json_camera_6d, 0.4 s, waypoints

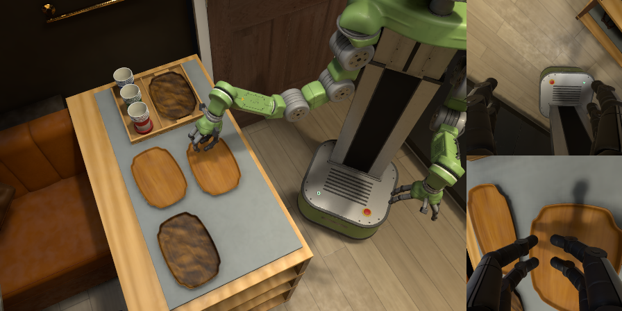R -123 -39 1419, -36 63 68, 82 -14 56, 16, tips 18 -16 146, 18 16 146, -18 16 146, -18 -16 146. L 638 176 1341, 2 52 85, -90 -36 24, 126, tips 18 74 147, 18 -74 147, -18 -74 147, -18 74 147. Base. Camera 2048, -2 -52 -85
{"right": {"position": [-0.123, -0.039, 1.419], "rotation": [-0.451, -0.760, 0.469, 0.818, -0.140, 0.558], "gripper": 0.016, "thumb": [0.018, -0.016, 0.146], "index": [0.018, 0.016, 0.146], "middle": [-0.018, 0.016, 0.146], "ring": [-0.018, -0.016, 0.146]}, "left": {"position": [0.638, 0.176, 1.341], "rotation": [-0.429, 0.776, -0.462, -0.903, -0.356, 0.241], "gripper": 0.126, "thumb": [0.018, 0.074, 0.147], "index": [0.018, -0.074, 0.147], "middle": [-0.018, -0.074, 0.147], "ring": [-0.018, 0.074, 0.147]}, "base": [0.000, 0.000, 0.000]}

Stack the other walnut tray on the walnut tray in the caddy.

{"right": {"position": [-0.097, 0.089, 1.348], "rotation": [-0.466, -0.752, 0.465, 0.809, -0.150, 0.568], "gripper": 0.016, "thumb": [0.018, -0.015, 0.146], "index": [0.018, 0.016, 0.146], "middle": [-0.018, 0.016, 0.146], "ring": [-0.018, -0.016, 0.146]}, "left": {"position": [0.638, 0.176, 1.341], "rotation": [-0.429, 0.777, -0.461, -0.903, -0.356, 0.241], "gripper": 0.126, "thumb": [0.018, 0.074, 0.147], "index": [0.018, -0.074, 0.147], "middle": [-0.018, -0.074, 0.147], "ring": [-0.018, 0.074, 0.147]}, "base": [0.000, 0.000, 0.000]}
